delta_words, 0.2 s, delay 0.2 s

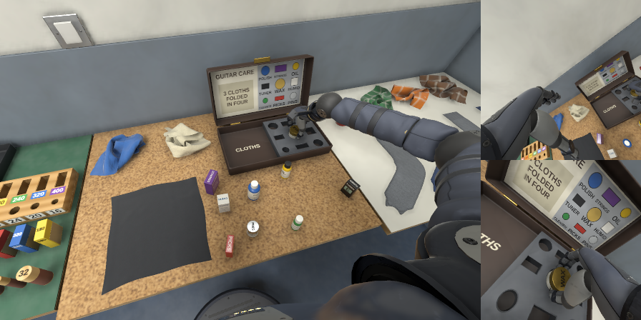R 212 575 591, 0 100 0, -27 0 96, 40, tips 15 17 125, 23 72 125, 5 72 125, -10 43 56, -22 42 51. L -47 67 382, 0 100 0, 31 0 -95, 96, tips 15 12 123, 21 -106 124, 4 -106 125, -13 -107 122, -28 -104 102. Base. Head -18 52. Camera 625, 0 79 62, 100 0 0

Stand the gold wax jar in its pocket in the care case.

R down 1 near 1 tipaway 0 open 2t500498500i500501500m500501500r500500500l500500500 L right 0 E501500
